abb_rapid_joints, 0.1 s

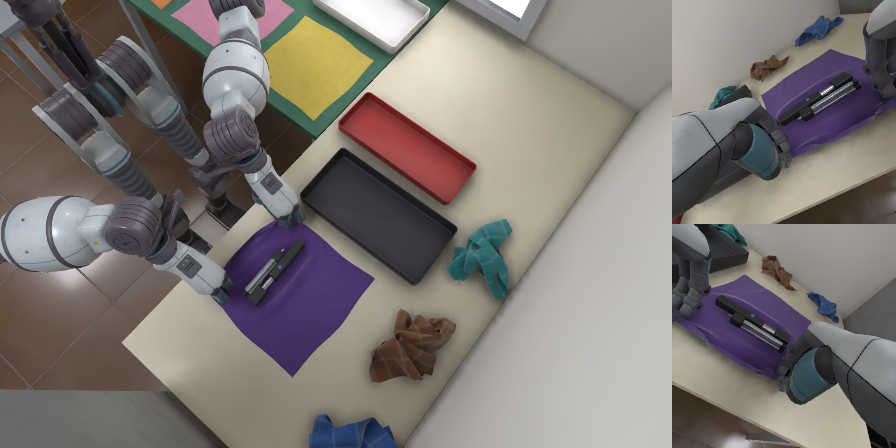R joints -2 32 -28 127 0 -74 42, 428 -152 18, -1 0 -100, 100 0 -1, 0, tips 22 53 150, 30 71 153, 6 70 152. L joints 5 25 -39 124 -8 -79 47, 434 58 18, 0 -1 -100, -100 0 0, 0, tips 23 -52 150, 30 -70 153, 6 -71 152. Torso joints 568. Base. Camera 784 -166 1047, -21 27 -94, 78 63 0
T_ROB_R: MoveAbsJ [-1.9,31.9,-28.2,127.1,-0.4,-73.6,41.9], vmax, fine, tool0;
T_ROB_R: g_MoveTo 0.0;
T_ROB_R: Set_thumb [22.4,52.6,149.5];
T_ROB_R: Set_index [29.9,70.7,152.5];
T_ROB_R: Set_middle [5.9,70.3,152.1];
T_ROB_L: MoveAbsJ [4.7,24.8,-38.9,124.1,-8.4,-79.2,46.5], vmax, fine, tool0;
T_ROB_L: g_MoveTo 0.0;
T_ROB_L: Set_thumb [22.5,-51.9,150.0];
T_ROB_L: Set_index [30.0,-69.8,152.6];
T_ROB_L: Set_middle [6.2,-70.7,152.2];
Set_torso [568.1];
Set_base [0.0,0.0,0.0];

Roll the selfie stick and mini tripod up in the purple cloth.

T_ROB_R: MoveAbsJ [-1.7,31.8,-28.3,126.8,-0.5,-73.6,41.8], vmax, fine, tool0;
T_ROB_R: g_MoveTo 0.1;
T_ROB_R: Set_thumb [24.4,66.6,144.5];
T_ROB_R: Set_index [29.1,59.7,148.5];
T_ROB_R: Set_middle [5.9,68.7,151.8];
T_ROB_L: MoveAbsJ [4.8,24.7,-39.0,123.9,-8.4,-79.2,46.5], vmax, fine, tool0;
T_ROB_L: Set_thumb [23.5,-65.9,145.0];
T_ROB_L: Set_index [29.1,-58.8,149.6];
T_ROB_L: Set_middle [6.2,-67.9,151.3];
Set_base [0.1,0.1,0.0];
